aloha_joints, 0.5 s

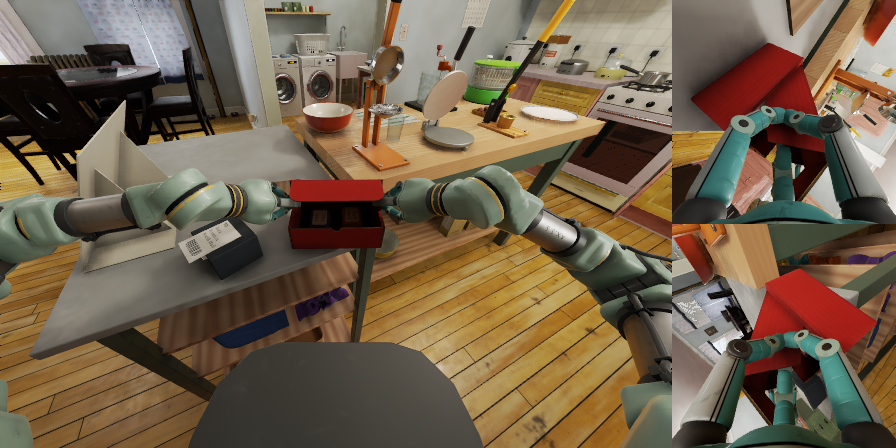R joints 67 47 -55 128 -151 81 66, 550 -114 956, 69 48 -54, -72 42 -55, 0, tips 0 -5 145, 6 3 145, -10 8 148. L joints 90 52 -86 129 -149 63 89, 547 112 955, 69 -47 -55, 72 42 55, 0, tips 0 6 144, 6 -1 146, -11 -7 148. Torso joints 242. Base. Head 0 42. Camera 108 0 1284, 74 0 -67, 0 -100 0
[1.574, 0.910, -1.504, 2.252, -2.605, 1.106, 1.549, 0.00, 0.000, 0.006, 0.144, 0.006, -0.001, 0.146, -0.011, -0.007, 0.148, 1.165, 0.824, -0.960, 2.236, -2.642, 1.409, 1.159, 0.00, 0.000, -0.005, 0.145, 0.006, 0.003, 0.145, -0.010, 0.008, 0.148, 0.242, 0.000, 0.000, 0.000, 0.000, 0.734]

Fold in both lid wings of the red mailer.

[1.574, 0.906, -1.508, 2.241, -2.583, 1.091, 1.534, 0.00, 0.000, -0.004, 0.140, -0.010, 0.006, 0.136, 0.007, 0.003, 0.136, 1.163, 0.822, -0.960, 2.226, -2.619, 1.401, 1.143, 0.48, 0.000, -0.042, 0.146, 0.036, 0.021, 0.146, -0.036, 0.021, 0.147, 0.242, 0.000, 0.000, 0.000, 0.001, 0.734]
